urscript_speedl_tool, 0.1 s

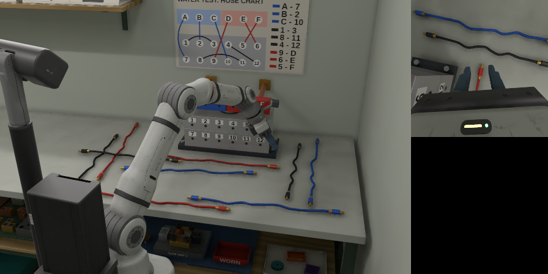R 248 781 1548, 53 85 3, 6 0 -100, 36. Base. Camera 1739, 0 44 90, 100 1 0

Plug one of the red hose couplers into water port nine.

speedl(in_tool([-0.023, 0.012, 0.045, 0.00, 0.00, 0.00]), a=5)
rq_move(171)
set_base([0.000, 0.000, 0.00])
